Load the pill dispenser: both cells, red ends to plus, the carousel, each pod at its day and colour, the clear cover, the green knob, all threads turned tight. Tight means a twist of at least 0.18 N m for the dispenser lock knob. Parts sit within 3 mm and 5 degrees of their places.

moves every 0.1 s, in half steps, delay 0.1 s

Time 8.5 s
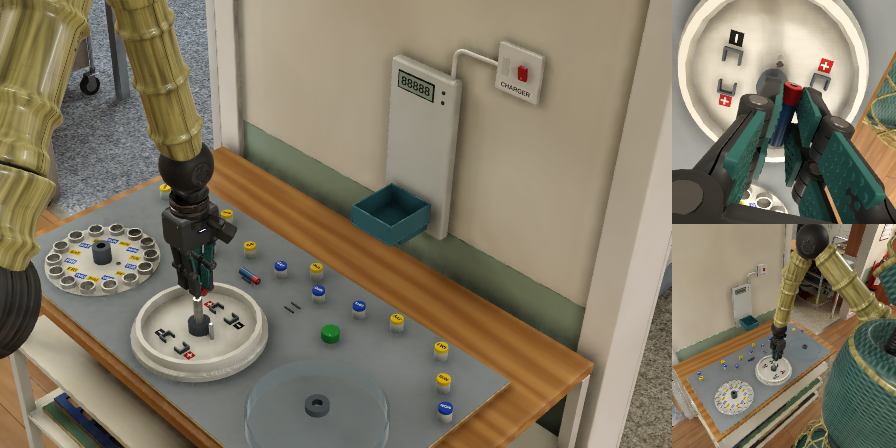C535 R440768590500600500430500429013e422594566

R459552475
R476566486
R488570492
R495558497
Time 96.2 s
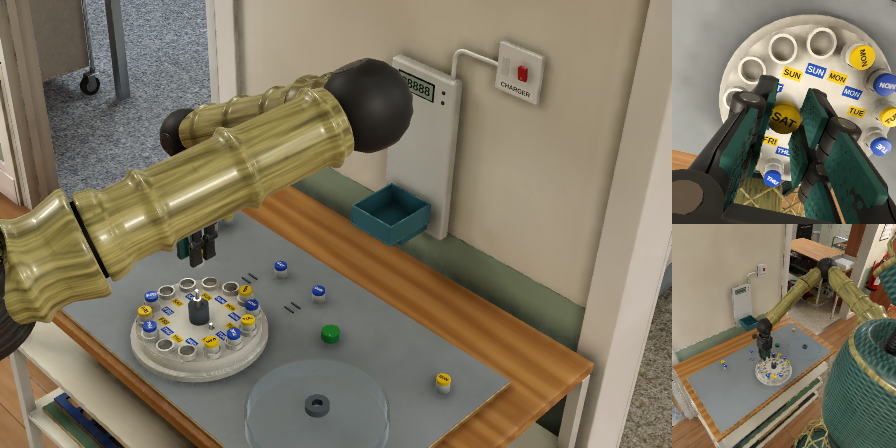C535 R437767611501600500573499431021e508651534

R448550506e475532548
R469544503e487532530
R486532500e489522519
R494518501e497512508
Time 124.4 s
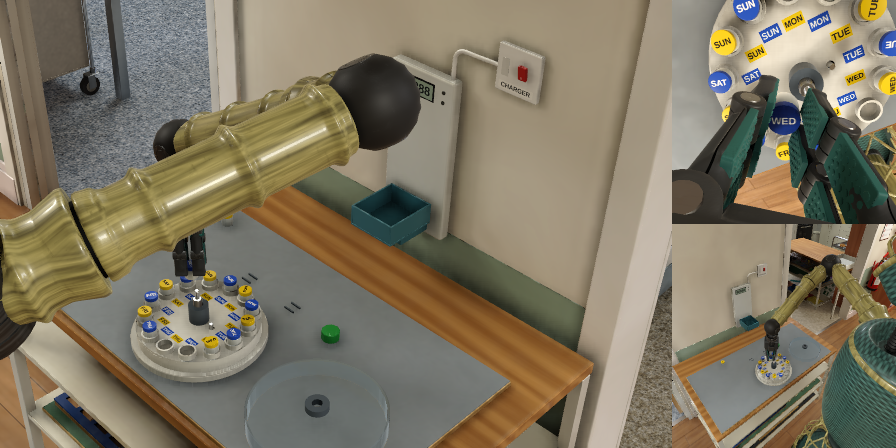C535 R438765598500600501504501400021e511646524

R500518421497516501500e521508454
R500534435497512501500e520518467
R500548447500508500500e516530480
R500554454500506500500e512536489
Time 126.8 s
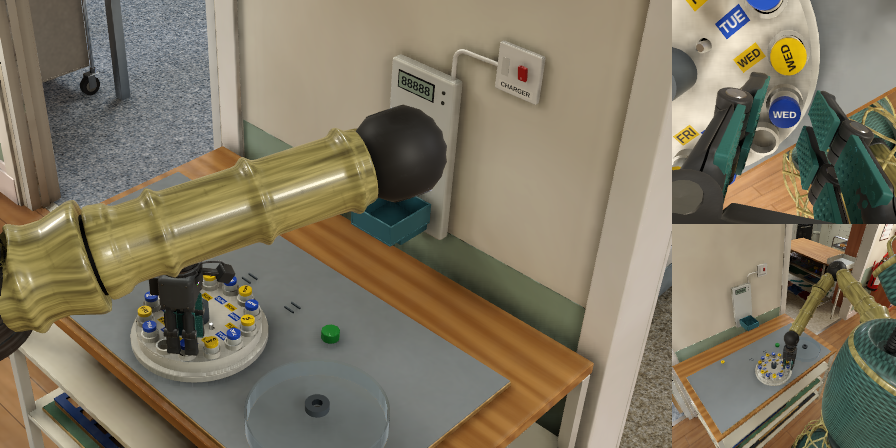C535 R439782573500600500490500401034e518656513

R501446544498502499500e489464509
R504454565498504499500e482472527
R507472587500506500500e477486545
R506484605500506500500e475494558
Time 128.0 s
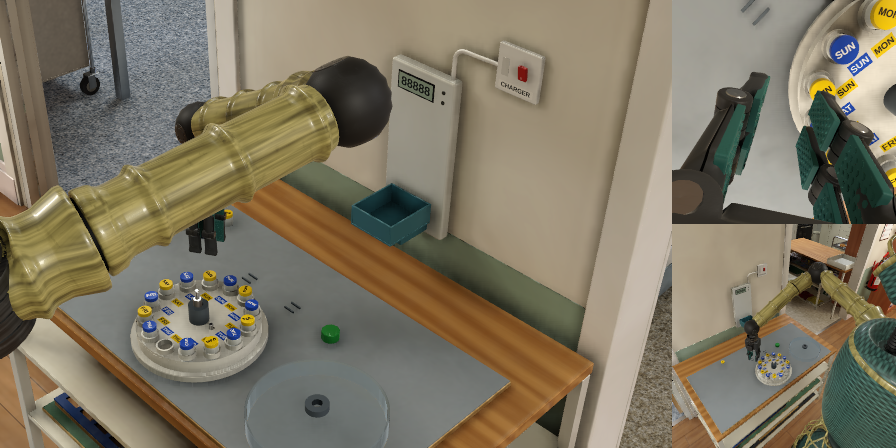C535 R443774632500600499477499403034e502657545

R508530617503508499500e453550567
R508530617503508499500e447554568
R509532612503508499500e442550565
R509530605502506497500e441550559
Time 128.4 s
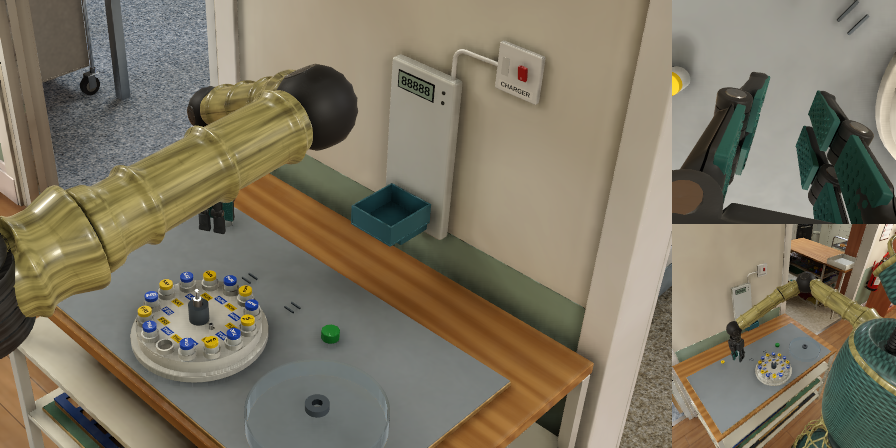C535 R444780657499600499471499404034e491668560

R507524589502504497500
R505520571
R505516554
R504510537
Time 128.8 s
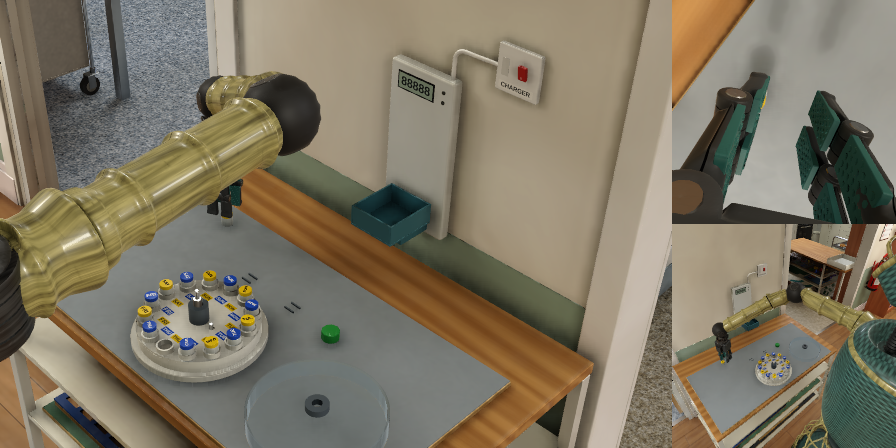C535 R445785677499600499468499405034e479678572

R503506517
hold
R500500500
hold
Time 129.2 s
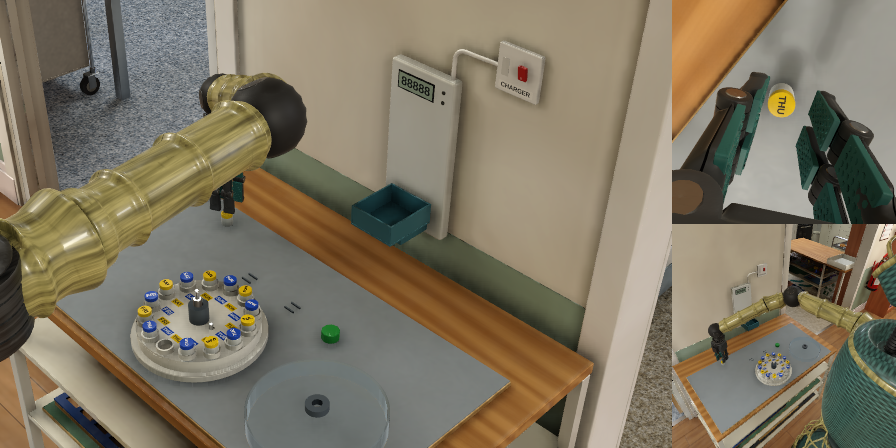C535 R446787682500600500468500405034e475680575

R500502500
R499514502
R498528503e493522503
R496532502e494526501
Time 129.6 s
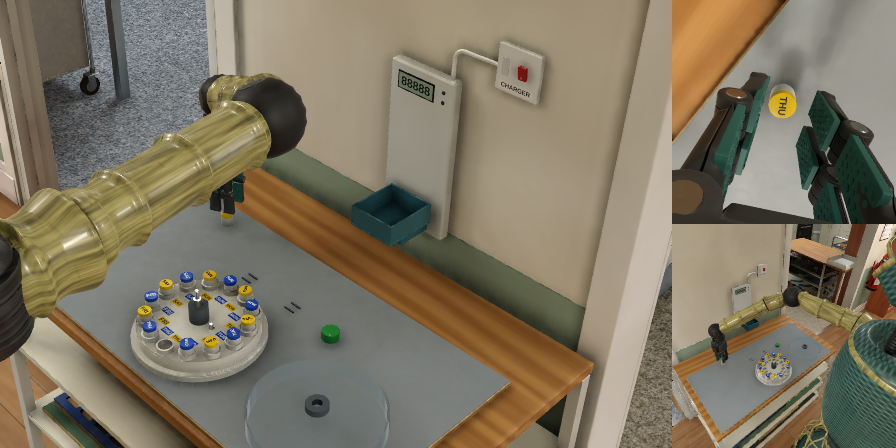C535 R446788682500600500468500405034e475681576

R500528500
R501522498
R500512500500502500482
hold
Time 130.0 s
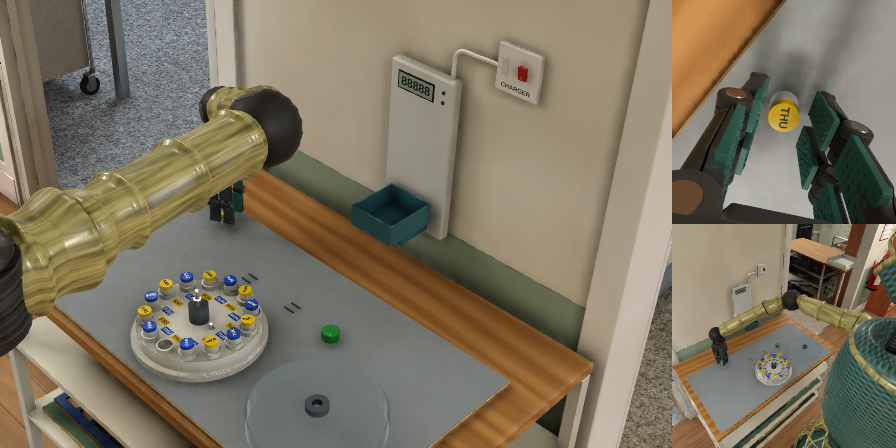C535 R445794682500600500468500405034e473685576

R500500500500500500500
hold
R500498500
R498484499
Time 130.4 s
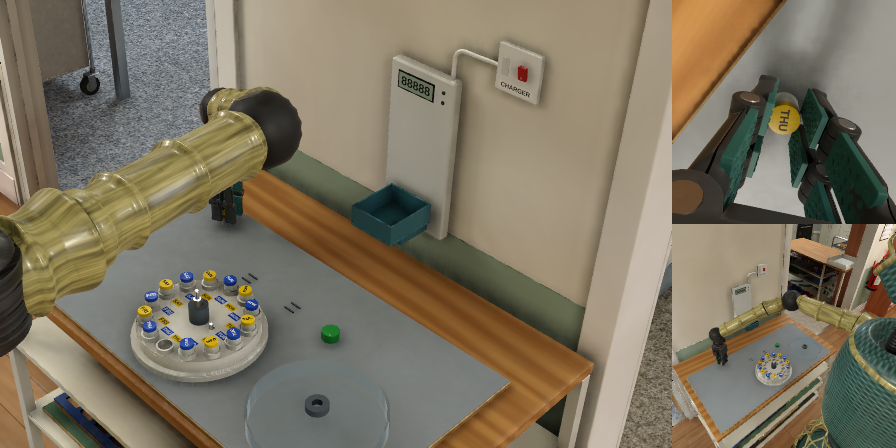C535 R445794682500600500468500405021e473686576

R498468496
R496456478
R492454454500502500500
R489458423e557448454
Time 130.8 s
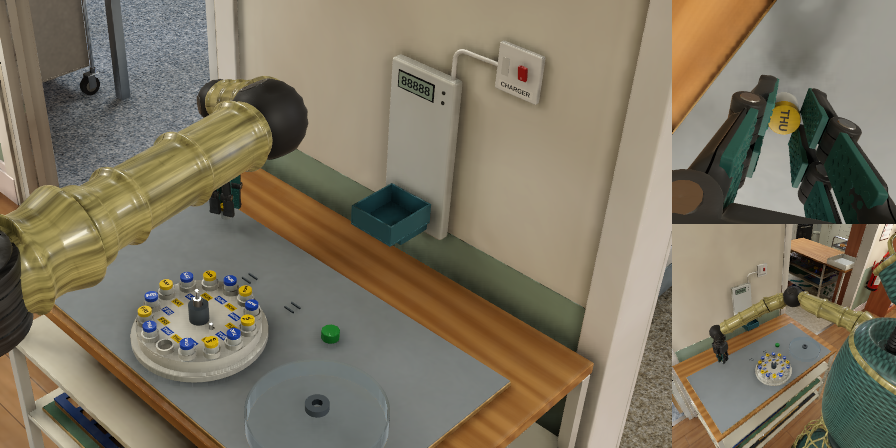C535 R445788679500600500467500405021e475680575

R485462401499504502500e565448443
R482464384499508502500e565442435
R479462377497508501500e560438432
R479464373497508501500e553436432
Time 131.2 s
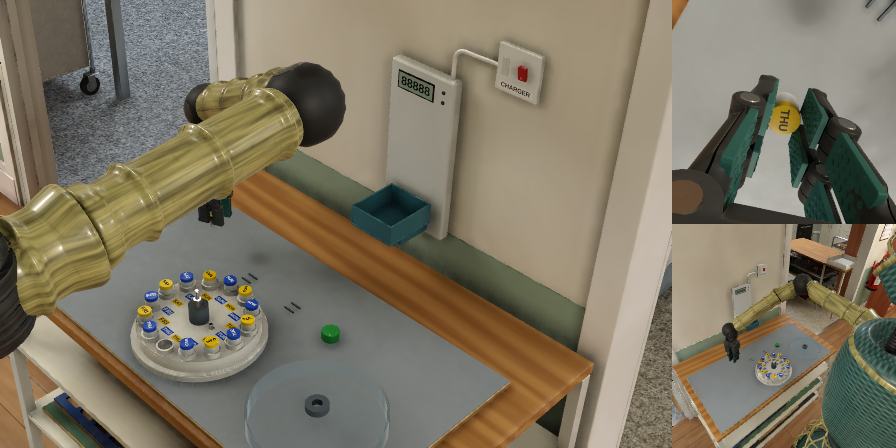C535 R442780657501600501464501407021e488668563

R480462376497508501500e547442433
R480462376496508502500e543446433
R480464376497508501500e537446434
R478464375497510501500e537452431
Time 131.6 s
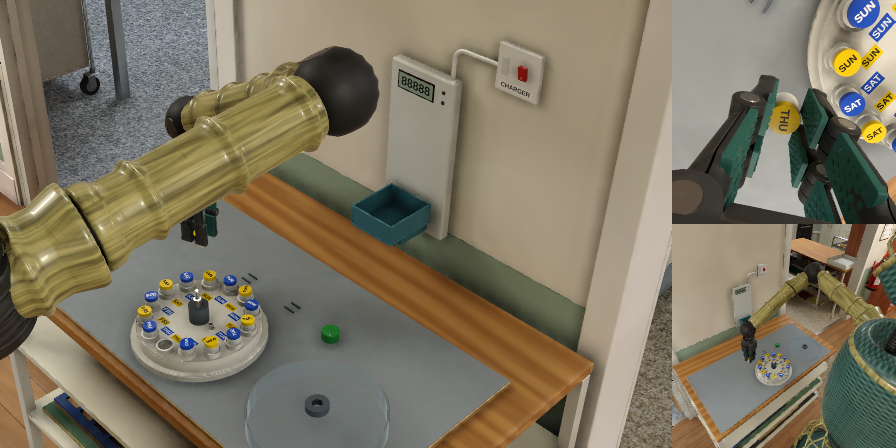C535 R437772630500600501458501409021e499655548

R478468375497508501500e533460433
R479478373497508501500e529464435
R481488378497508501500e530476438
R480498393497508501500
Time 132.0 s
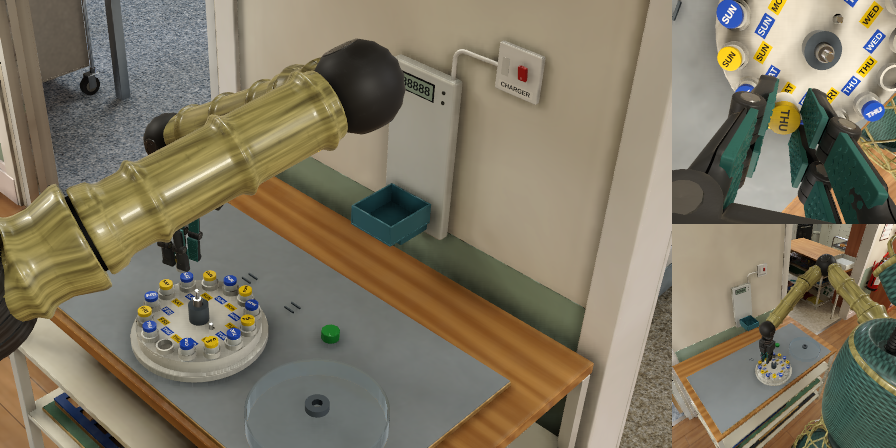C535 R433766604501600501452501412021e506645534

R485504411499506502500
R488518429499504502500e517506471
R490530440497504501500e513520485
R492546447e509530497
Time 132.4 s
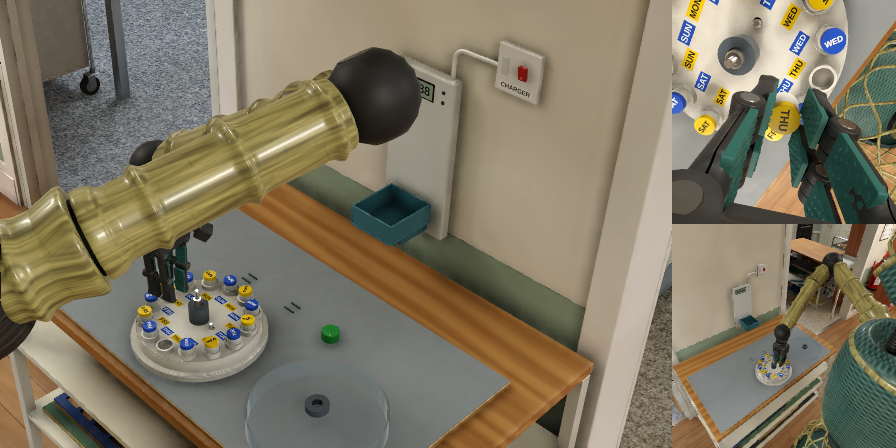C535 R430768585500600501449500414021e511643525

R491554453500502500500e509536501
R492548468e507534504
R496536481e503526507
R499520494e501514506
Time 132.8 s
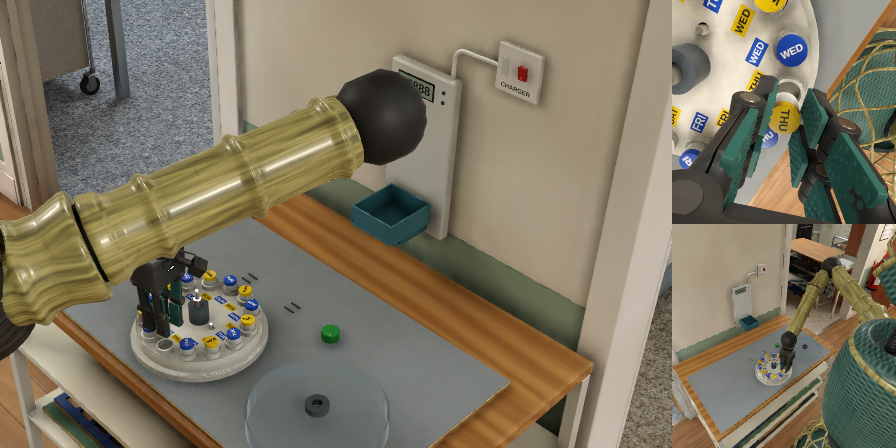C535 R429778577500600500448500415021e512650524

Re501506503
hold
hold
R500508500
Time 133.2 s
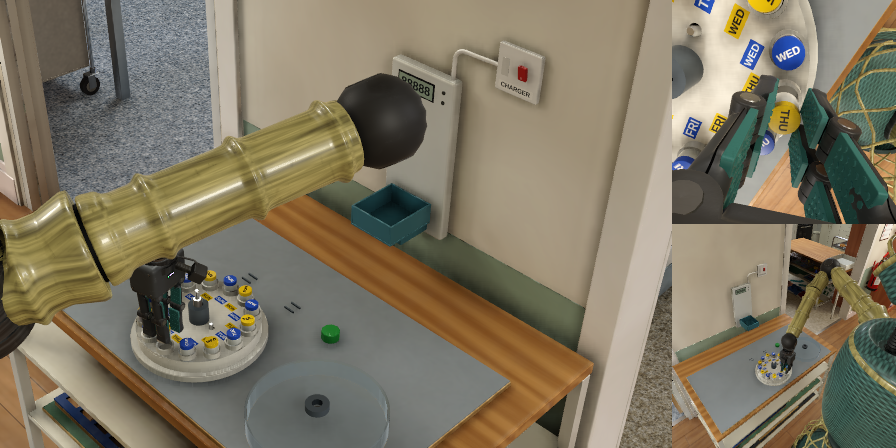C535 R429780576500600500448500415021e513652525

R500518500
R499522502
R499522502
R498516499
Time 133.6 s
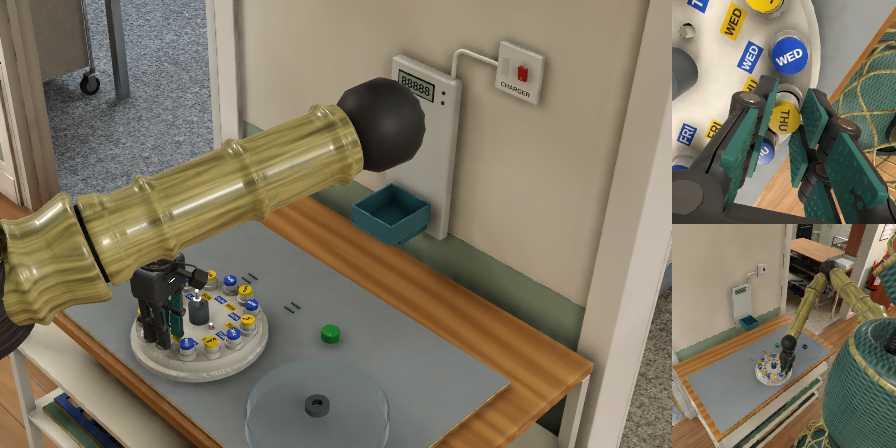C535 R429784577500600500448500415021e512654526

R500508500500500500513
R500502500
hold
hold
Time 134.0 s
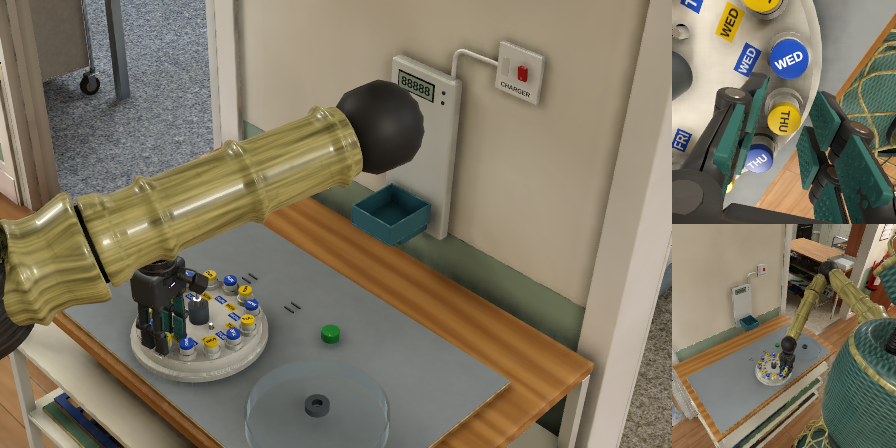C535 R429785576500600500448500415034e512656527

R500498500
R500486500e503492492
R501472498500500500520e502484487
R512466493e506476473
R526468486e511474459
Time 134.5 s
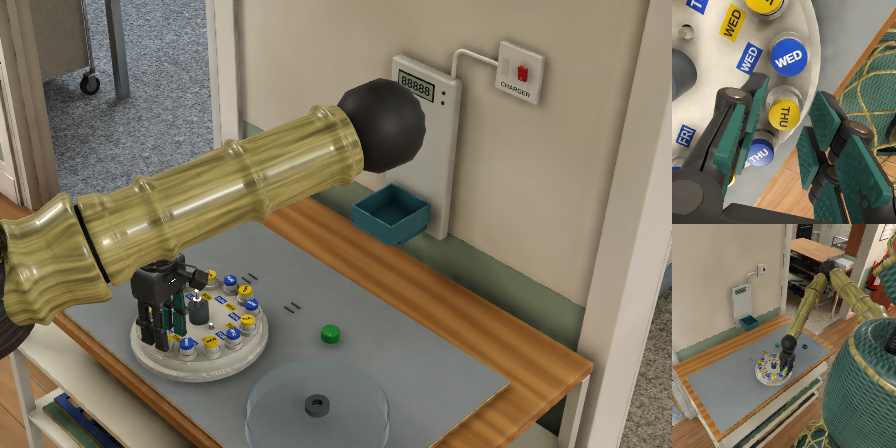C535 R429783576500600500448500415039e513654526

R548480475500498500500e520480439
R569492465500496500500e530486416
R586500454500492500500e533492397
R597500449498490499500e531492386
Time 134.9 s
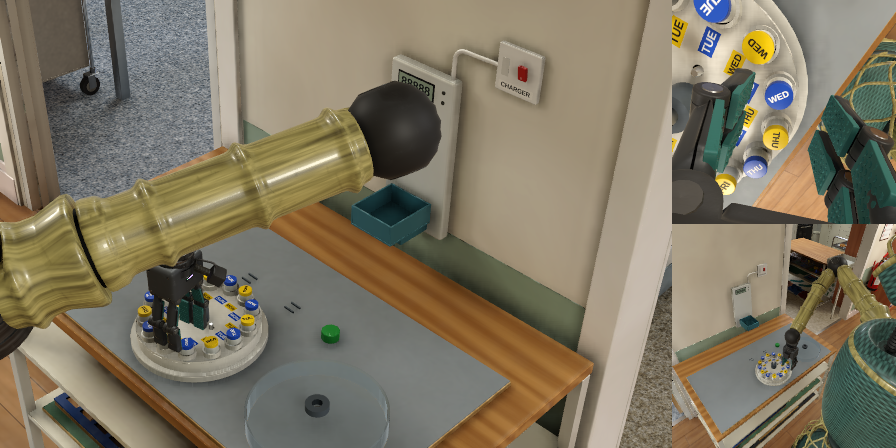C535 R439778571500600500449500414054e517649512

R602502445498490499500e525494380
R603504447500490500500e519496378
R603508447500490500500e514500382
R603508447498490499500e509504386
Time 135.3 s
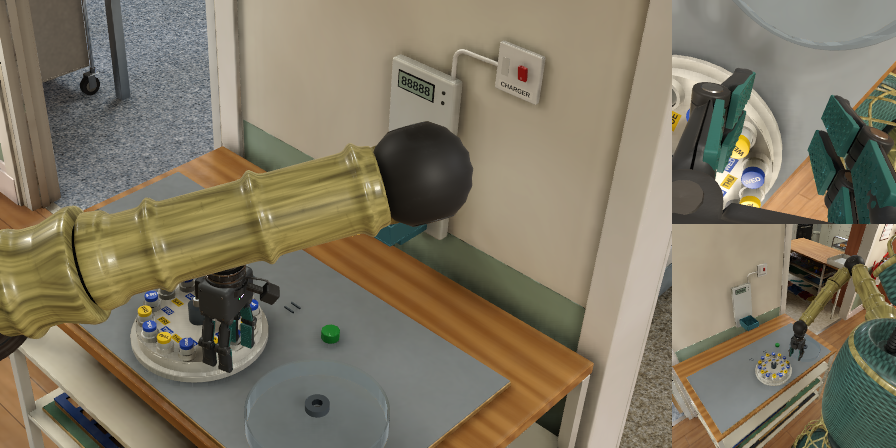C535 R461779560499600501456500410054e523648486

R600508449499492497500e503508396
R593510452499492497500e499512405
R577508460498494499500e498512421
R564506469498496499500
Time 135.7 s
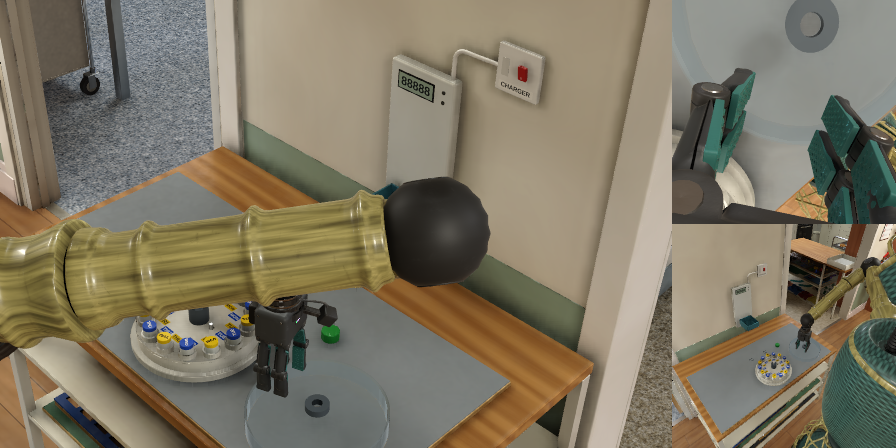C535 R483781549500600501462500408054e524650462

R549504477
R530502484
R514500493
hold
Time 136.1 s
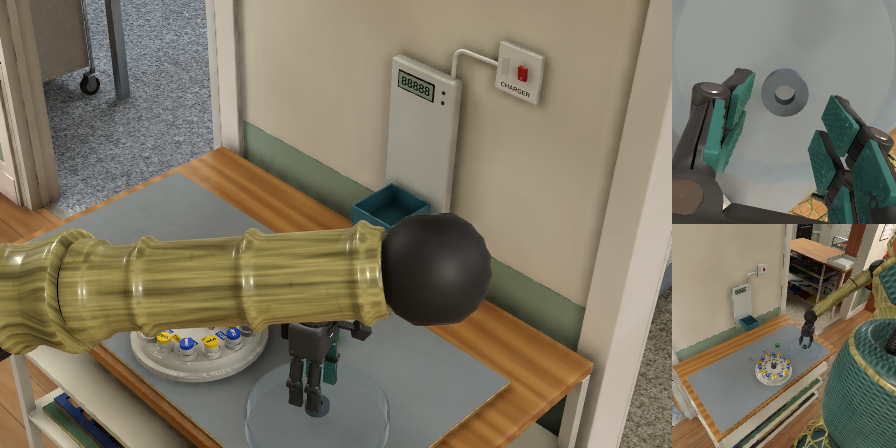C535 R494782543499600500464500407054e523652451

R500500500
hold
R499502502
R501512503
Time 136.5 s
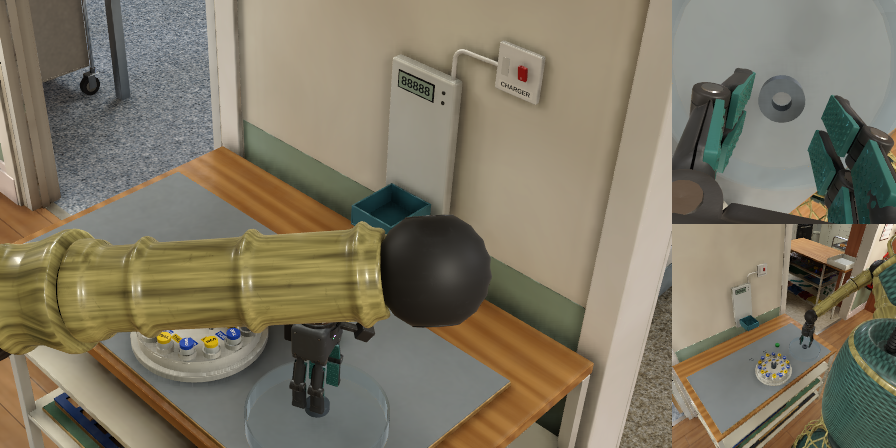C535 R494782543500600500464500407054e523652451

R502524504
R502530501e505514513
R500528500e505516511
R500518500
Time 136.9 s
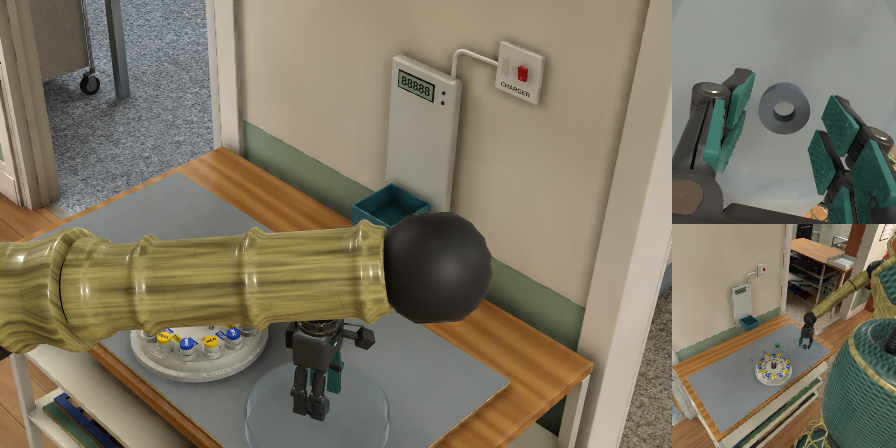C535 R495787543500600500463500407054e524653454

R500510500500500500477
R499504502
hold
hold
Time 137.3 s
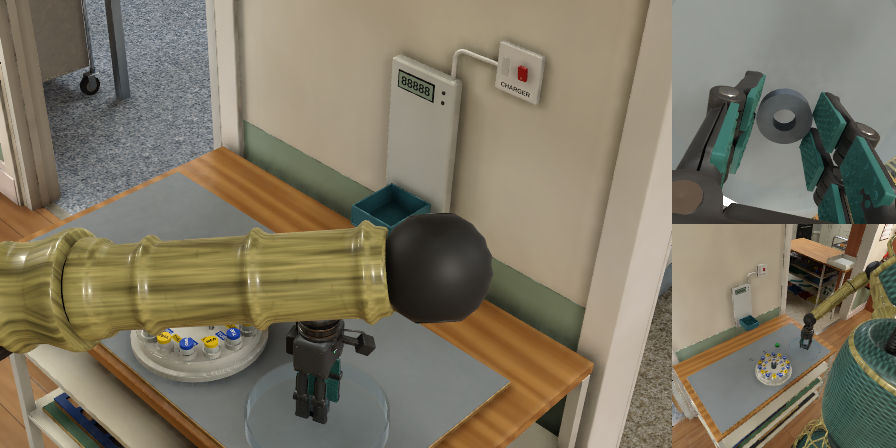C535 R495789543500600500464500407037e525655456

R500496500
R497484501
R495470504500498500494
R484454516500496500500
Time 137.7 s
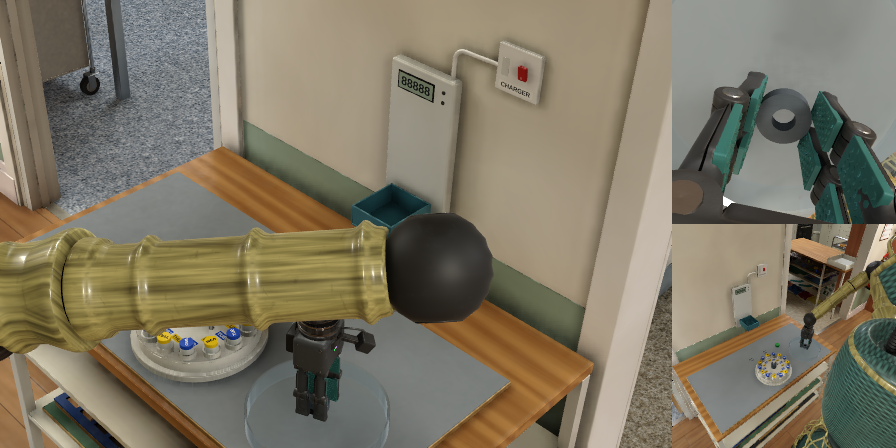C535 R495787543500600500464500407037e524654455

R471442529500494500500e496474509
R453436545500486500500e497466534
R439434558500478500500e494456563
R431436570500472500500e492452584
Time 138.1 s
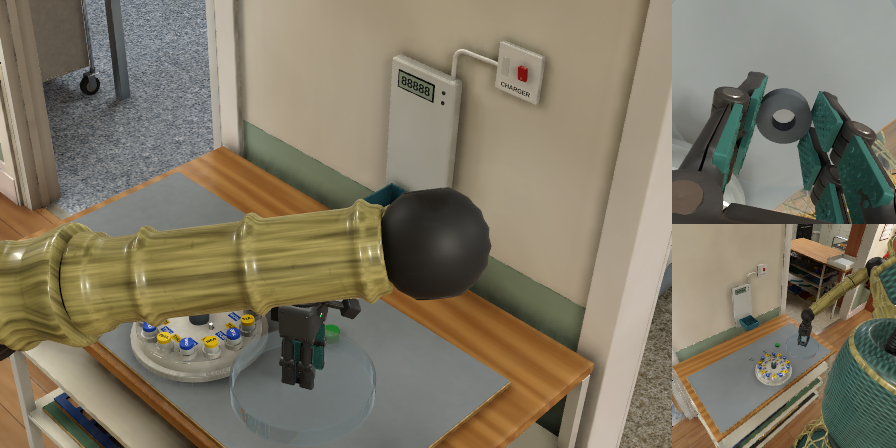C535 R487775551500600500471500404037e523648458

R424438577500470500500e489452591
R420448579500470500500e485456601
R419456581500470500500e481462608
R417466584502470501500e476472614
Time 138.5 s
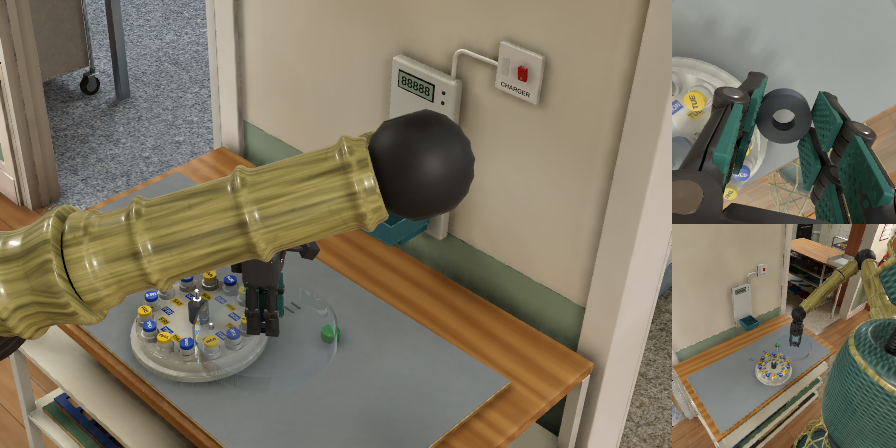C535 R471763567500600499493499400037e521638478

R417480584502470501500e472480616
R416494581502472501500e469492619
R421502577502474501500e467498610
R433506568502480501500e468502594
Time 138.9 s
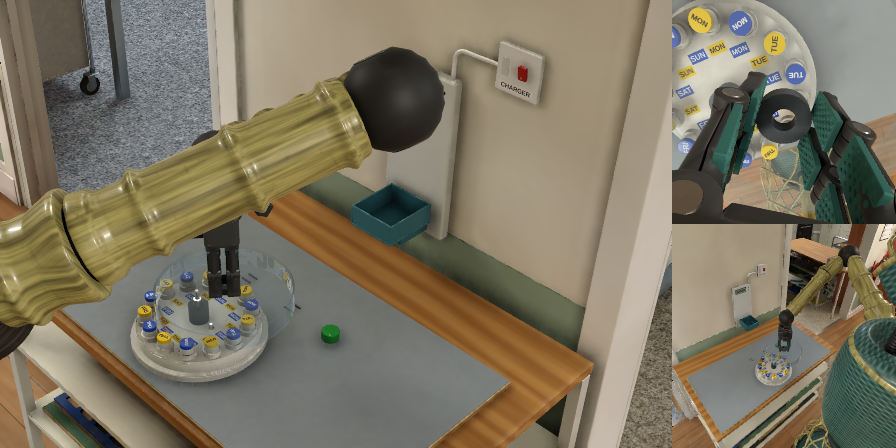C535 R453760584500600500515500401037e515633504

R446506555502488501500e471506575
R462506539e483510551
R476504525500498500500
R488502514
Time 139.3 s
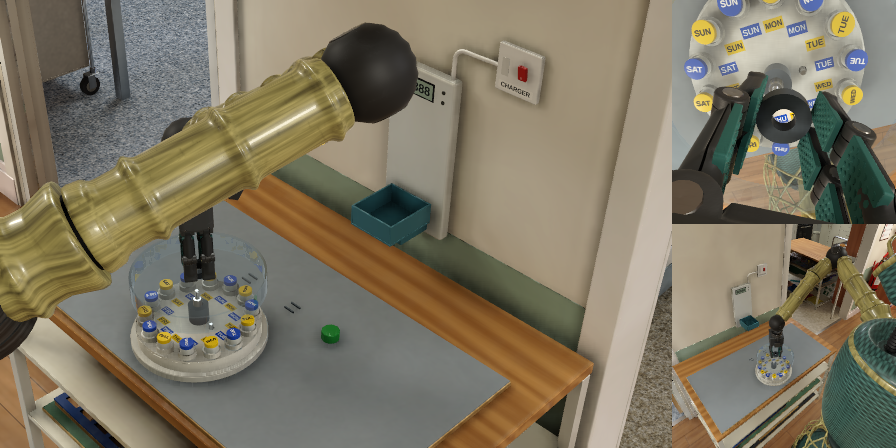C535 R442761595500600500523500403037e509634521

hold
hold
hold
R500512500
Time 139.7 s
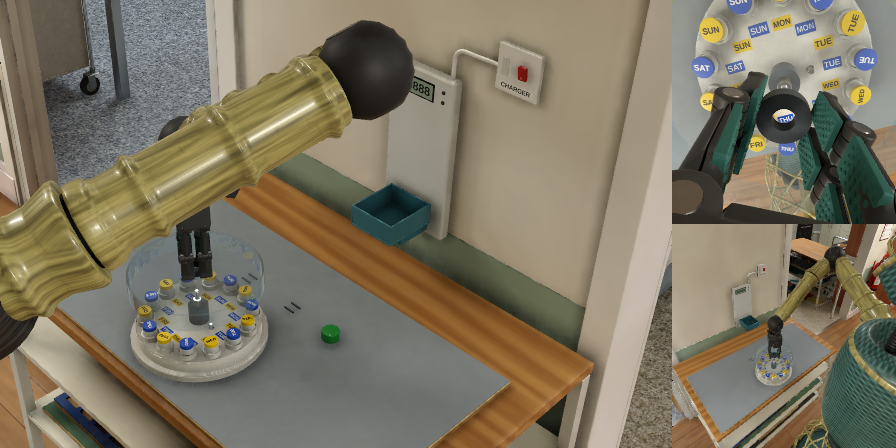C535 R441762596500600500523500403037e508634524

R500528500
R500542500
R500548500e503532517
R499548497
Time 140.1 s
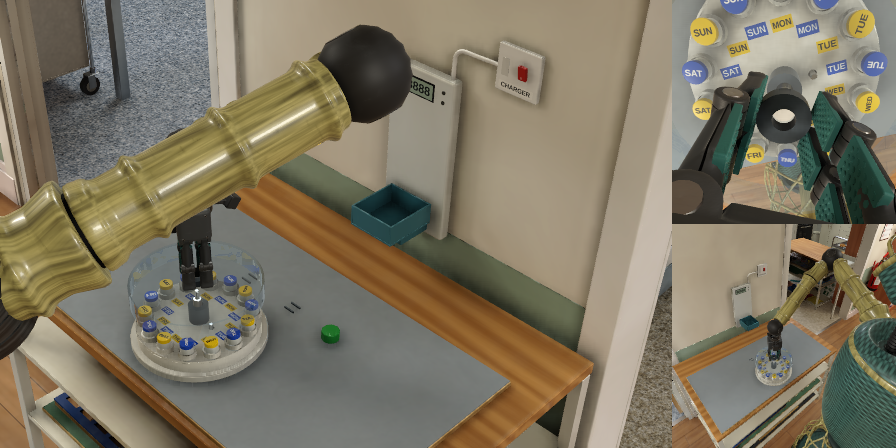C535 R441769596500600500523500403037e507637527

R499542497
R500528500
R499520502
R499516502
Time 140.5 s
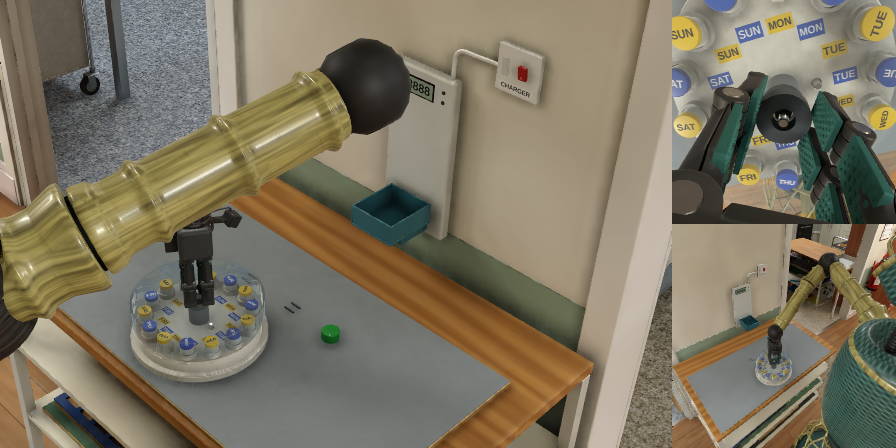C535 R441777596500600500523500403037e508643530

R500516500
hold
R500502500
hold
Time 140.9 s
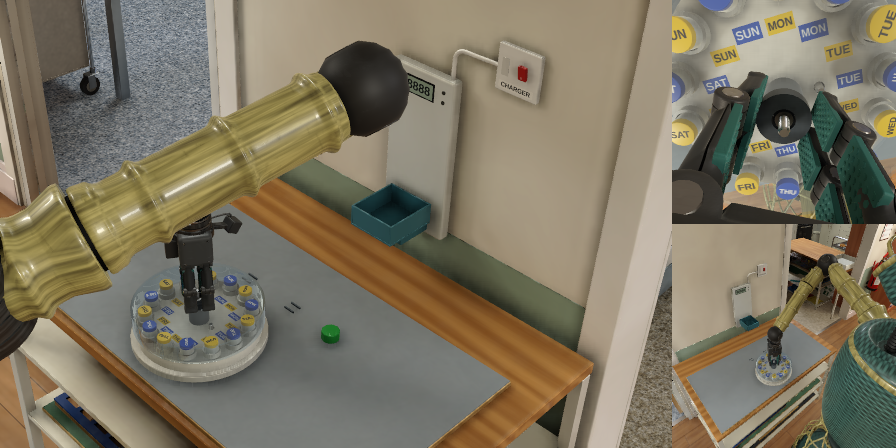C535 R441780596500600500523500403037e507645532

hold
R500500500500500500513
hold
hold
hold
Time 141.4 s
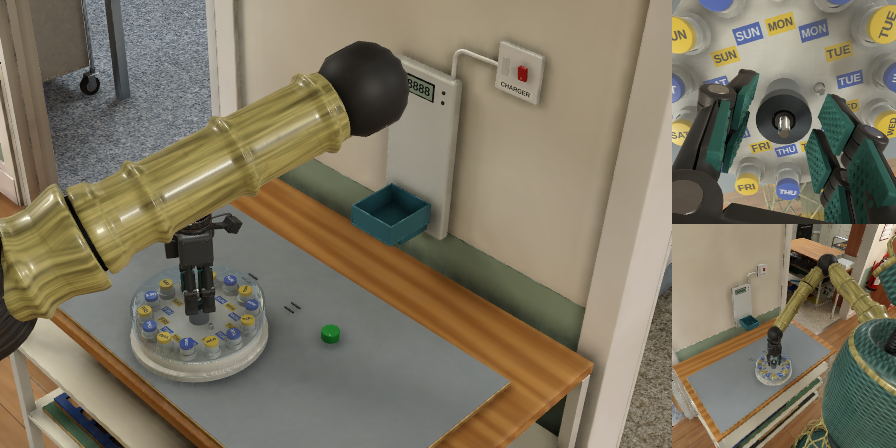C535 R441780596500600500523500403050e507645532

R498492499e504502493
R498478499
R500464500
R502452501
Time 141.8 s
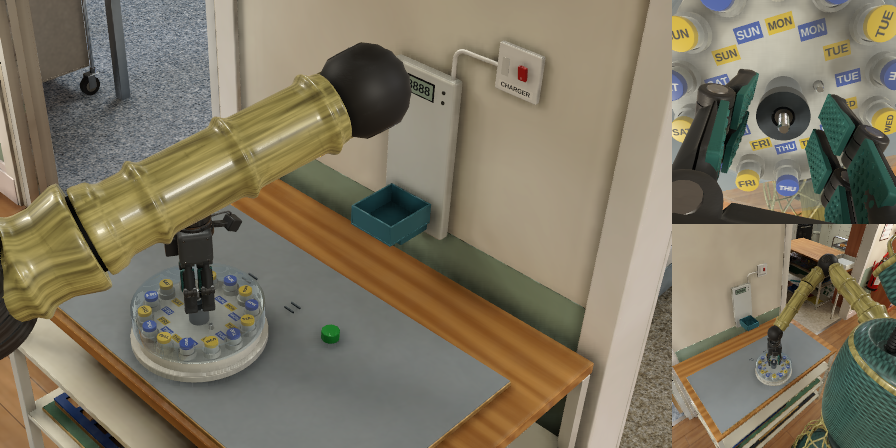C535 R441778596500600500523500403050e508644530

R516454501500496500496
R540470498500490500500e517488456
R564488497500482500500e525502449
R584504496500468500500e530514445
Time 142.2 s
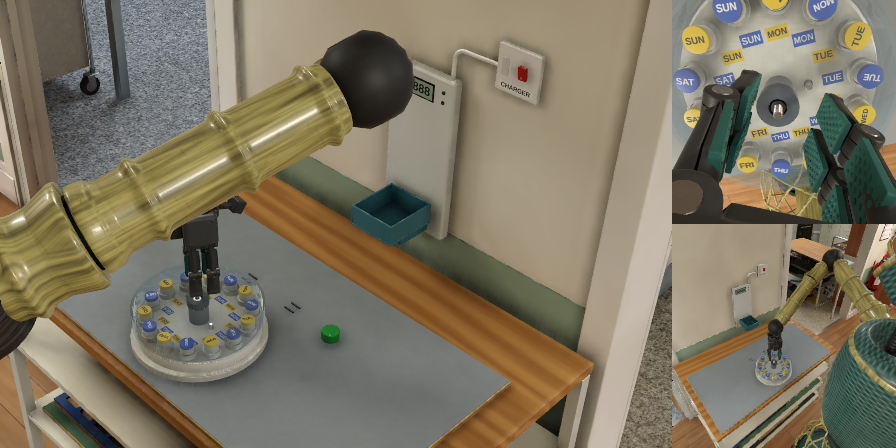C535 R445769596500600500527500404046e509639524

R595512499500458500500e531520444
R599520496500454500500e527522446
R600524495500452500500e525524449
R599528497500450500500e523528455
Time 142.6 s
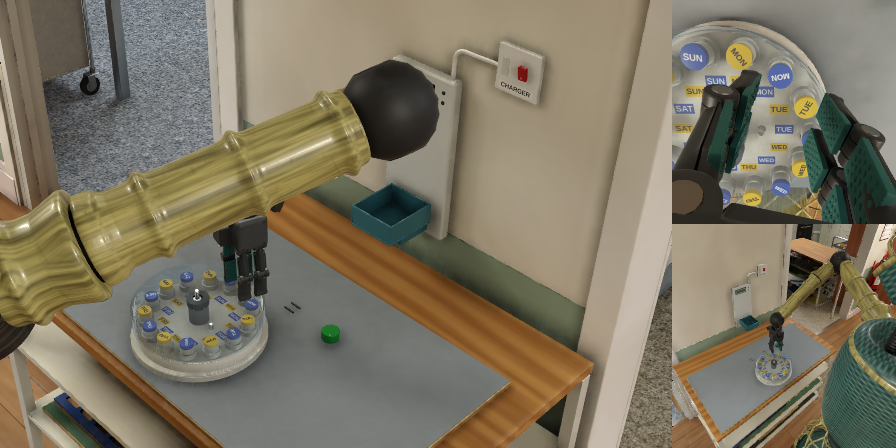C535 R465771595500600500553500415046e515642512

R596534497501450498500e520532463
R592542496501452498500e517536471
R582544497501458498500e515536478
R569542498500468500500
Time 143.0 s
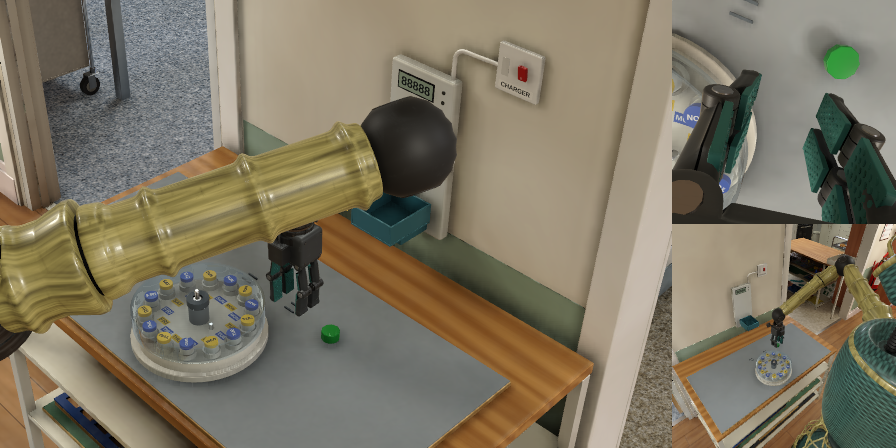C535 R486779595500600500579500439046e520649503

R552534499500482500500
R536526500501492498500
R520514499501496498500
R507504500
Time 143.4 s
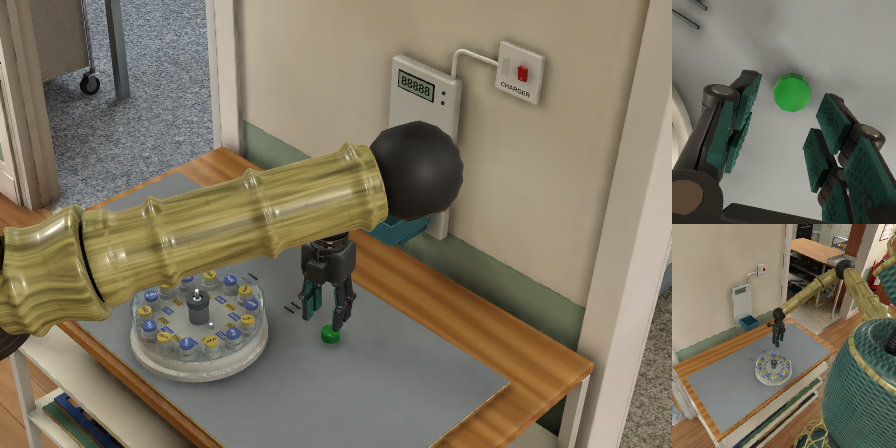C535 R498787594499600500588501453046e522655502

hold
hold
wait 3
R497498501
hold
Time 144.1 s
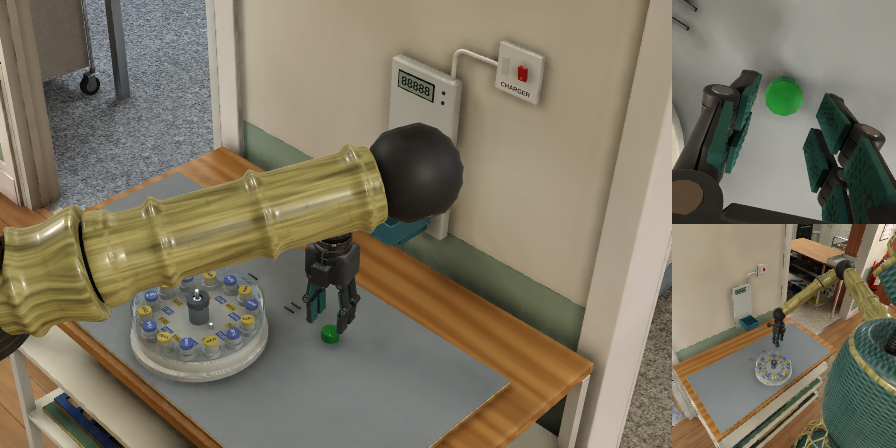C535 R499787594500600500589500454046e522656501

hold
hold
R499518502
R499534504e501524513
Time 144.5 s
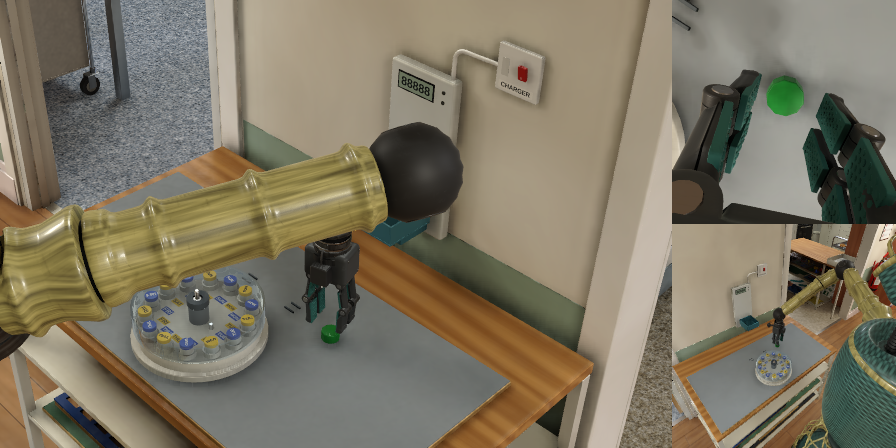C535 R499787594500600500589500454046e522655502

R499540504
R500536500
R498524499
R498514499500500500476
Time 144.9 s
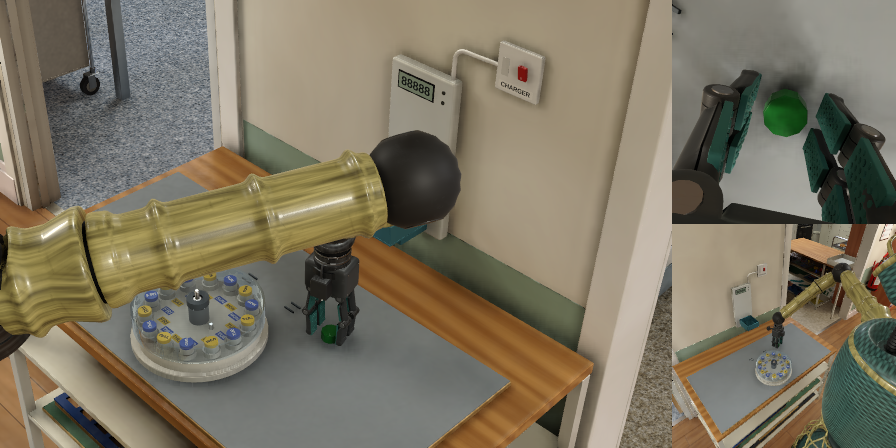C535 R499796595500600500589500454046e522660505

R499506502
hold
hold
R500496500
